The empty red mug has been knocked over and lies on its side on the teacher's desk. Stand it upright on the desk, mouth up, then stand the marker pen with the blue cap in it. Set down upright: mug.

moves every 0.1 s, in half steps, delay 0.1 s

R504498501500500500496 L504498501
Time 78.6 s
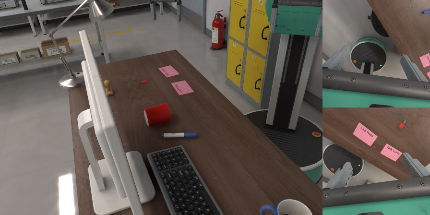C534 R501589552500600500411500545110e530516638 L595576446501600500411501545110e686534438

R503512505
R502536509500502502500
R502564511499504504500
R502586511500508508500
R502598509500512512500
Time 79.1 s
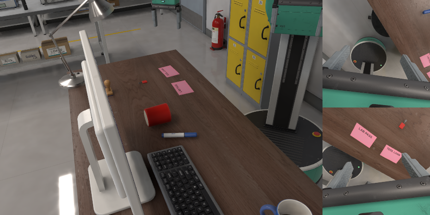C534 R501599553498600500412498547106e529518639 L595576446501600501411501545110e686534438

R504602503499516516500
R501600492499520518500
R500598480497520518500
R499590463496520520500
R500582445496518520500
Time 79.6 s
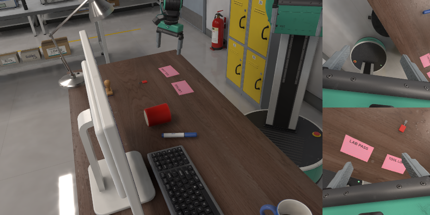C534 R501627551483599501422486561106e520524632 L595576446501600500411501545110e686534438

R499554443497514516500e442620471
R500526459496510509500
R502506470497508506500
R501502474497506506500
R499504475499504506500e494662511
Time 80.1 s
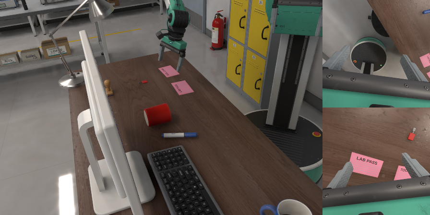C534 R500638538473596501431480569106e508550625 L595576446501600500411501545110e686534438

R498506477499504506500e507696505
R501508476499506506500e512670490
R501502462497508507500e514646460
R500496435496512511500e510642425
R500490414495514515500
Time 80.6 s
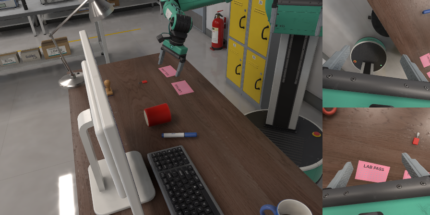C534 R499639528467594501438477575106e510598619 L595576446501600500411501545110e687534438

R498482402494516519500e498578382 L502498500
R497478398492516519500e490538382
R493476397490516519500e496528383
R493478399490516519500e508534383
R491486397490516519500e516532385
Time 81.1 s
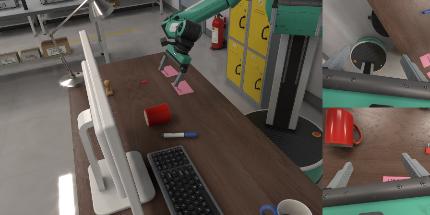C534 R497634500452587501454474585106e510612587 L595576446501600500411501545110e686534438

R487494398490516519500e518524394
R482508401490514519500e523520402
R478524412491512517500e523518421
R473544436492508511500e520518449
R473554462495504507500e517518475
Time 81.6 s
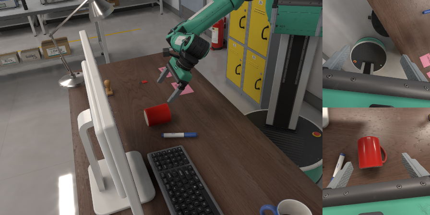C534 R493637477440580502469475592106e514617567 L595576446501600500411501545110e686534438

R478548486e511514494
R488536500e506510503
R495518505
hold
hold
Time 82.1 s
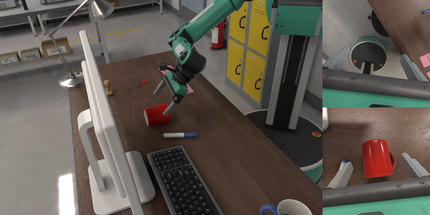C534 R488647473439579501470475592106e517619564 L595576446501600500411501545110e686534438

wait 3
R504496503
R504494503
hold
hold
R500500500
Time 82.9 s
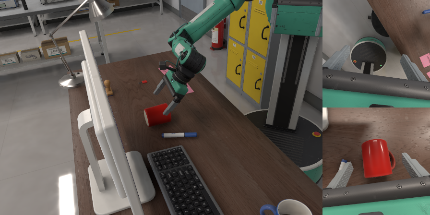C534 R488647474439579501470476592106e517619565 L595576446501600501411501545110e686534438

R492518499
R482536497
R480550500
R481552505
R484546507
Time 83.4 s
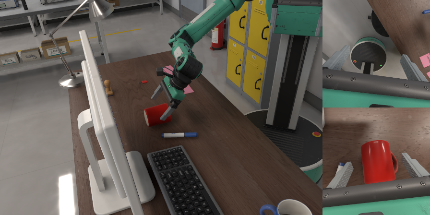C534 R484656473439579501470475592106e518622566 L595576446501600501411501545110e686534438

R487534506
R493522505
R497512504
R500504502
hold
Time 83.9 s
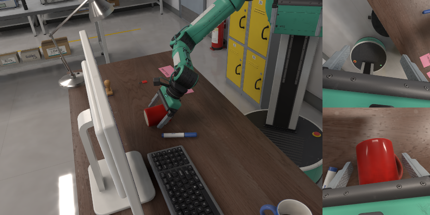C534 R481663474439579501470476592106e519624567 L595576446501600501411501545110e686534438

hold
R502496500498502500460
R502496500498502500460
R504498501500500500460
R504498501500500500460
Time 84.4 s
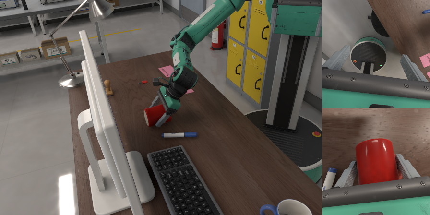C534 R481663474439579501471476593076e519624567 L595576446501600501411501545110e686534438

R504496501500500500490
R502488500500500500490
R502476500500500500490
R502466500 L504498501
R502466502
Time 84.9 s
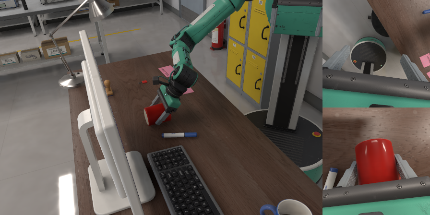C534 R481660474439579501471476593076e518623567 L595576446501600501411501545110e686534438

R502474502
Re497492495
hold
hold
R508490500493502493500
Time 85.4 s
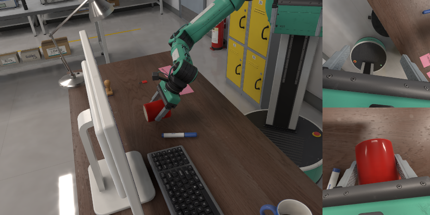C534 R481657474439579501471476593076e517621567 L595576446501600501411501545110e686534438

R515484499487506481500
R516484499481512470500
R517486497476516463500
R517488497475518459500
R517490497478518457500
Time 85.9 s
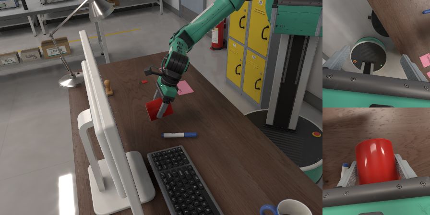C534 R485655474464593491478501598076e518623569 L595576446501600501411501545110e686534438

R519492497478518457500e504508501
R521492496480518457500e506508499
R521494498484520456500e509510494
R523494498486520455500
R523496498489518453500
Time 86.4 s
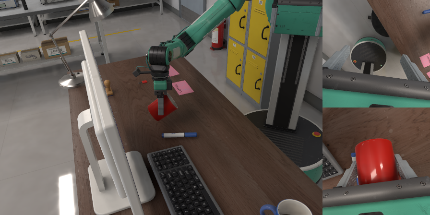C534 R489654473497598479499521598076e520625569 L595576446501600500411501545110e686534438

R523498496491518453500
R523500496493518452500
R523502496495518452500
R523504498497518451500
R521506498499516453500
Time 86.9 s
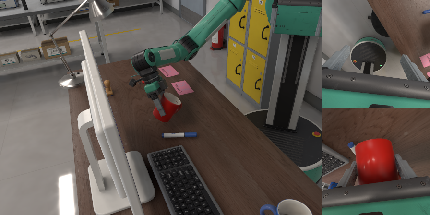C534 R495655471540586468528521594076e524629564 L595576446501600501411501545110e686534438

R520508500501514451500
R518508499503512452500
R516508499504510456500
R515510499505508462500
R512514500503506474500
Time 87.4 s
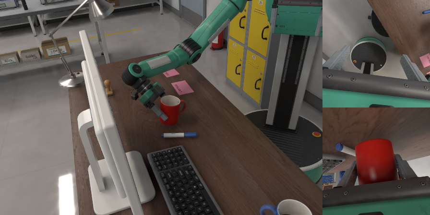C534 R499658471566566465543505590076e527630559 L595576446501600500411501545110e686534438

R510516502501504486500
R508512501
hold
hold
hold
hold
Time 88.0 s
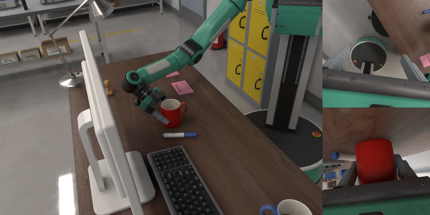C534 R500662471572560464545500589076e528630556 L595576446501600501411501545110e686534438

hold
R502500502
R502504502
R502506500500500498500
R502496500500500500500
hold
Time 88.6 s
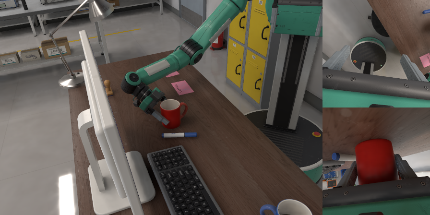C534 R500662471572559464545500589076e528630556 L595576446501600500411501545110e686534438

hold
hold
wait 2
R504496501502500500530
hold
hold
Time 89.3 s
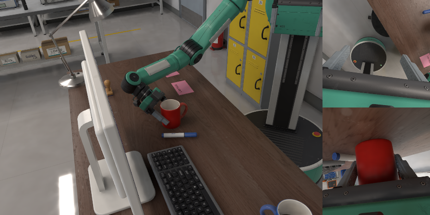C534 R500662471572560464545499589093e528630556 L595576446501600501411501545110e686534438

hold
hold
hold
R499482504
R495462505e485484503
R491440506500500502500e471472515
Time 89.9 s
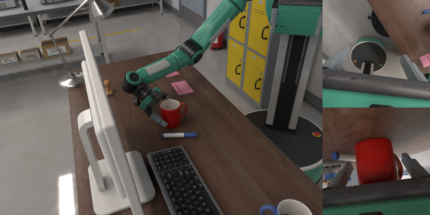C534 R500660471572560464545499589106e527629557 L595576446501600501411501545110e686534438

R491426506501498506500e461462521
R496418497503492519500e456450518
R507422485504486533460e463450503
R527448466508482542460
R545476447510482543460
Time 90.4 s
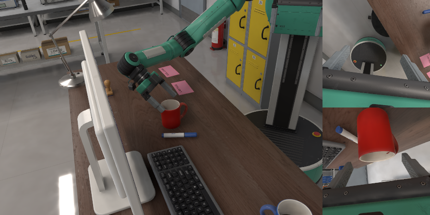C534 R498643470565570469540503592098e518620561 L595576446501600500411501545110e686534438

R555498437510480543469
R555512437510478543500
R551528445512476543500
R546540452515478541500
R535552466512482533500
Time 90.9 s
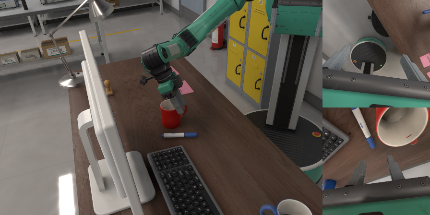C534 R511644455536593488519505598046e521616547 L595576446501600501411501545110e686534438

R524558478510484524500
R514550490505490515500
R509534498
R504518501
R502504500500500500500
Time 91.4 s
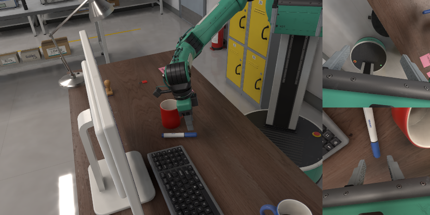C534 R516658449517598498507501600046e526617541 L595576446501600501411501545110e686534438

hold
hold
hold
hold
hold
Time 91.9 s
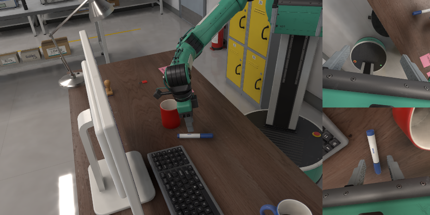C534 R516658449517598498507500600046e526617541 L595576446501600501411501545110e686534438

hold
R520496500
R540494495500502500500
R559488491
R567482488500502500500
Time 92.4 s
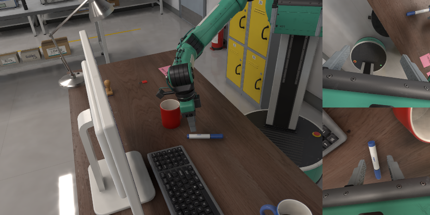C534 R520658449518598498508500600046e527618540 L595576446501600501411501545110e686534438

R565486490502502500500
R556494492502502500500
R538506495500502500500
R519514497
R508512500
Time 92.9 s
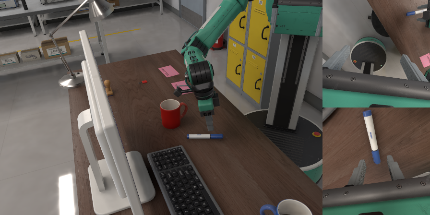C534 R535657446517599499510500600046e531622538 L595576446501600501411501545110e686534438

hold
R502498502
hold
R504500501
R516508499e503500494
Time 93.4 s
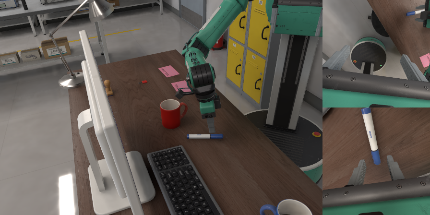C534 R536658446517598499509500600046e531623538 L595576446501600501411501545110e686534438

R529518497
R529530497
R523538498
R512536500
R506530501
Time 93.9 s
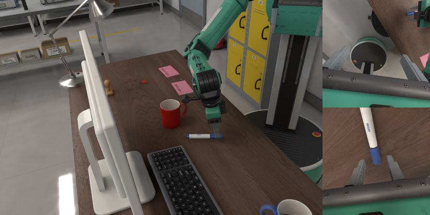C534 R541665445517598498509500600046e534625538 L595576446501600501411501545110e686534438

R504520501
R504510501
R502504500
hold
R502498502
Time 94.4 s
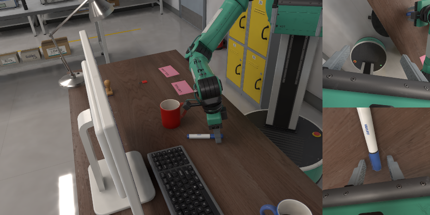C534 R541670445517598498509500600046e535627538 L595576446501600501411501545110e686534438

R502496502500500502460
R502498502500500502460
R502498500500500500460
R502498500500500500475
hold
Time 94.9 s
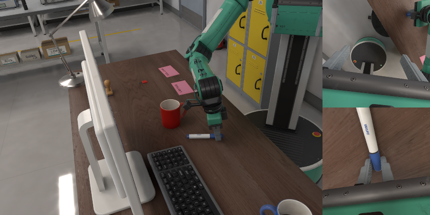C534 R541670445517599498509500600019e535627538 L595576446501600501411501545110e686534438

hold
R502496502
R502484502
R502472502
R502462500
R502462500
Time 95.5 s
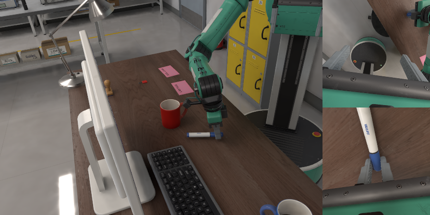C534 R542667445517599498509500600019e534626538 L595576446501600501411501545110e686534438

R502474500
hold
hold
hold
R498474500495504493500
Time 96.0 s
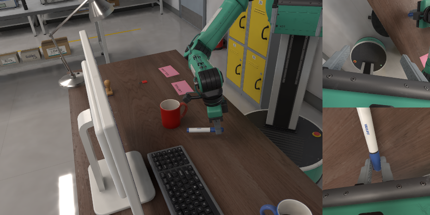C534 R542663445517599498509500600019e534625538 L595576446501600501411501545110e686534438

R496446499488510486500
R490426498482516476500
R487416495476522467500e483498523
R481410494475524461500
R478412500475524459500
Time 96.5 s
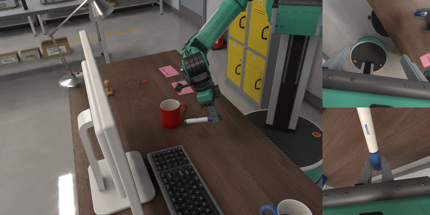C534 R539646444535592480524511596019e531625542 L595576446501600501411501545110e686534438

R470416507476524457500
R465418512478522457500
R460422519478520455500
R454428526478518455500
R447438535480518454500
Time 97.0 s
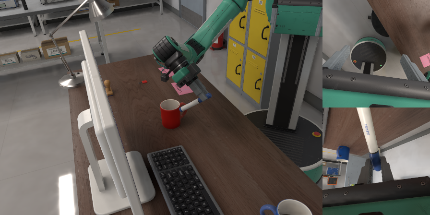C534 R528623448563561451551515585019e529629551 L595576446501600501411501545110e686534438

R444448540480516454500
R438458545481514452500
R436470547483512452500
R440482548484510456500
R451496544486508465500
